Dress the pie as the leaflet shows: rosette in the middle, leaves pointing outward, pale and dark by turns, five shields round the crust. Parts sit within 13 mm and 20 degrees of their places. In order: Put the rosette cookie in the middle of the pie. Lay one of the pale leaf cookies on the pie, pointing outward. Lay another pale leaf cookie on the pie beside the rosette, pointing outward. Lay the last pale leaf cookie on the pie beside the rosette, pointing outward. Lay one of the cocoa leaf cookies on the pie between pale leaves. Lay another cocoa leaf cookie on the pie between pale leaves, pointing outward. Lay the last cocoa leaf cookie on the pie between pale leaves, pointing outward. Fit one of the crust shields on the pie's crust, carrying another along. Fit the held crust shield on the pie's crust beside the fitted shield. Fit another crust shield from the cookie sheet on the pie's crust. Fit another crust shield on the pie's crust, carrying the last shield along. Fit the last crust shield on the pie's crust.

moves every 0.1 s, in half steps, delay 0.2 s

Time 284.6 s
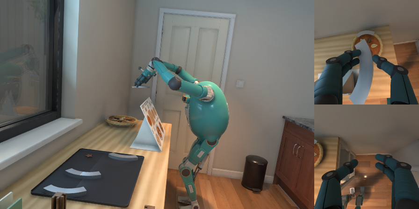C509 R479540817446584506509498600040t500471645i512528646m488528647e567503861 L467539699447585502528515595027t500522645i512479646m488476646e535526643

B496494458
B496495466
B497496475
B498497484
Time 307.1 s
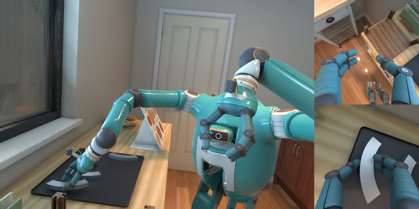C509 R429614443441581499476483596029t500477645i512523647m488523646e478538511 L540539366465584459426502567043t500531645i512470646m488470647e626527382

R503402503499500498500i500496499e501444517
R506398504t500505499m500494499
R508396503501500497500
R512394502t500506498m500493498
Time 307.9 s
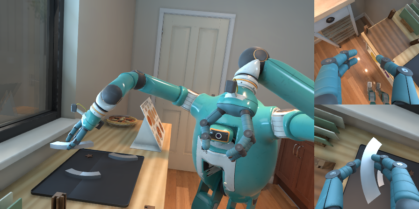C509 R432573443442582499476484596026t500478645i512519645m488524647e479516517 L540539366465584459426502567043t500531645i512470646m488470647e626527382

R540404513m500491498
R553414519
R567434524499500498500
R576460526e512462528
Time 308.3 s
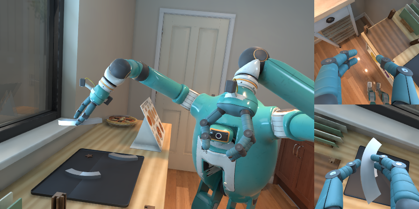C509 R438553445443582500476484596025t500478645i512517645m488524647e482506520 L540539366465584459426502567043t500531645i512470646m488470647e626527382

R561482522e509474520
R528494510
hold
hold
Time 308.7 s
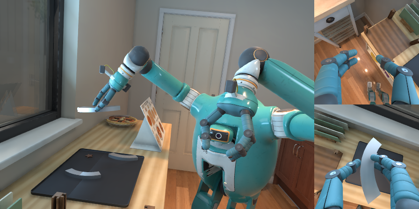C509 R454540451444583499476485596025t500478645i512517645m488523647e485498526 L540539366465584459426502567043t500531645i512470646m488470647e626527382

R500500500502500499500
hold
hold
B499499500
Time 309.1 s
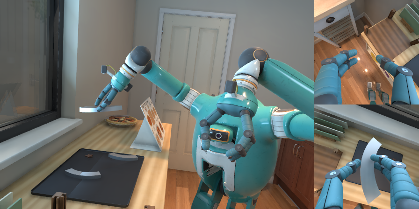C509 R454540451444583500476484596025t500478645i512517645m488523647e485498526 L540539366465584459426502567043t500531645i512470646m488470647e626527382

B497497499
B494493498
B491489497
B488486495
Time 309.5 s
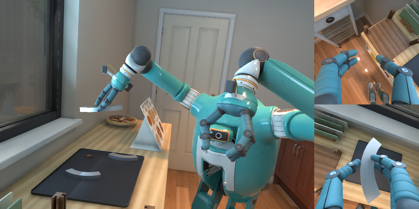C509 R454540452444583500476484596025t500478645i512517645m488523647e485498527 L540539366465584459426502567043t500531645i512470646m488470647e626527382

R499500503 B485483494
B483480494
Rt500506498i500501500 B480478493
B478475492
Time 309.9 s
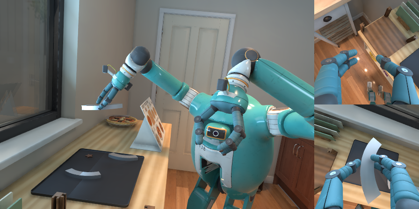C509 R453540462444583501477484596025t500478645i512517645m488523647e485498536 L538539375464584459427502568043t500531645i512470646m488470647e624527390

B476472491
B473470490
B471468489
B470466489
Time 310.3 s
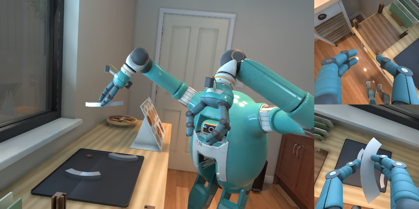C509 R451540480444583502480484597025t500478645i512518645m488523647e484498554 L534539391463584460428502570043t500531645i512470646m488470647e620527404

B469465489
B468464489
B468463488
B467462488
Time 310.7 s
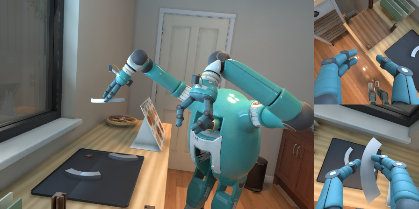C509 R449540505444583504483484597025t500478645i512518645m488523647e485498577 L529539414462584461431502572043t500531645i512470646m488470647e615527423

B467462488
B467462488
B467463488
B467464488
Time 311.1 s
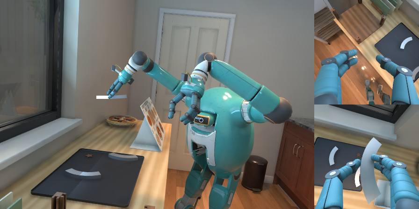C509 R448540529444583506486484598025t500478645i512518645m488523647e486498604 L524539435460584463433502574043t500531645i512470646m488470647e611527445

B469465488
B470466489
B472467490
B473469490
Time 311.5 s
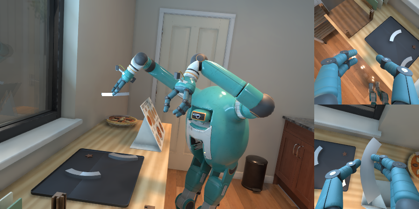C509 R448540560445583508490484598025t500478645i512518645m488523647e489498630 L520539463459584464436502577043t500531645i512470646m488470647e607527466

B475472491
B477475492
B480477493
B483480493
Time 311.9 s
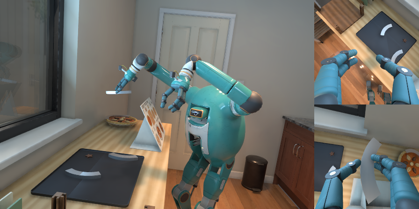C509 R448540583445583509493484599025t500478645i512518645m488523647e492498651 L518539484458584465439502579043t500531645i512470646m488470647e605527484

B485483494
B488486496
B491489497
B494493498
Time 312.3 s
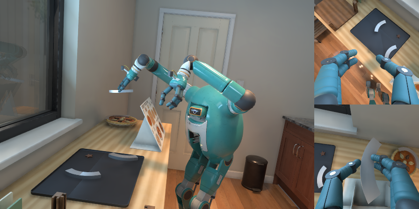C509 R449540597445583510495484599025t500478645i512518645m488523647e494498666 L517539497457584466440502580043t500531645i512470646m488470647e604527496

B497496498
hold
hold
hold
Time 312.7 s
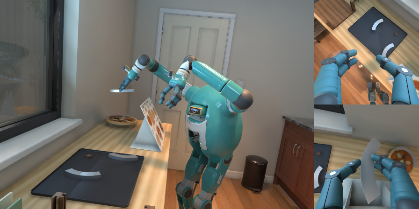C509 R450540604445583511496484599025t500478645i512518645m488523647e495498671 L516539503457584467441502581043t500531645i512470646m488470647e603527501

hold
hold
hold
hold
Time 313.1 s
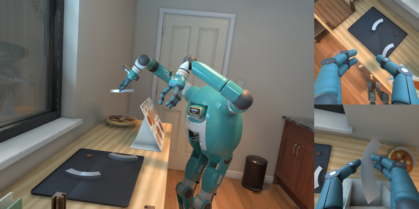C509 R449540604445583511496484599025t500478645i512518645m488523647e495498671 L516539503457584467441502581043t500531645i512470646m488470647e603527501

R484504530503504501500
R467510564506506501500
R459520582506508501500
R458528583506510501500
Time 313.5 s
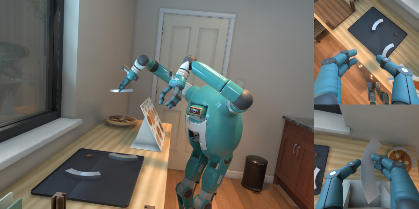C509 R447541609445582514498482598025t500478645i512518645m488523647e494498673 L516539503457584467441502581043t500531645i512470646m488470647e603527501

R458538580506510501500i500501501m500490497
R460546576507510503500
R463554572507510503500
R465560568507510503500
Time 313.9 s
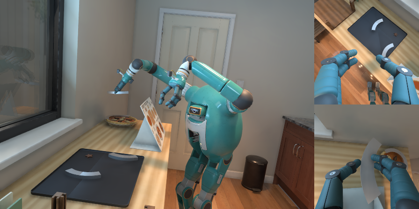C509 R438548627446581521505479598025t500478645i512518646m488523647e493502685 L516539503457584467441502581043t500531645i512470646m488470647e603527501

R468568563506510501500e497522531
R471574557506508501500e496522522
R474580547507508503500
R476586543507510503500
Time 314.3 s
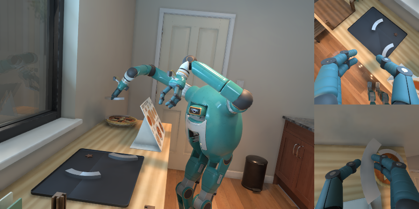C509 R430562642446579529513474596026t500478645i512519646m488523647e492508693 L516539503457584467441502581043t500531645i512470646m488470647e603527501

R481590535506510501500
R485592527506508501500
R489594520507508503500
R492594513507510503500
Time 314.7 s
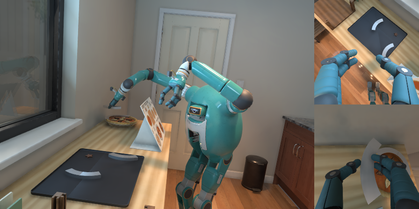C509 R426581651448577536520470593026t500478645i512519646m488523647e489515695 L516539503457584467441502581043t500531645i512470646m488470647e603527501

R496582508506508501500e487534470
R499564503503506501500e490526475
R500534500
R500514500
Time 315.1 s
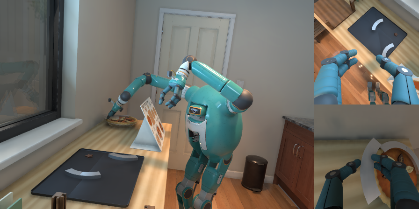C509 R424600654449575543526465590026t500478645i512519646m488523647e486524689 L516539503457584467441502581043t500531645i512470646m488470647e603527501

hold
hold
hold
hold
hold
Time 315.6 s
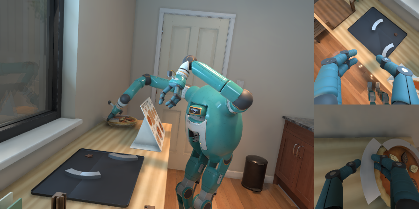C509 R424603654449575543527466590026t500478645i512519646m488523647e485526688 L516539503457584467441502581043t500531645i512470646m488470647e603527501

R502498499
hold
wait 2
R504502512501500502500
R510506525
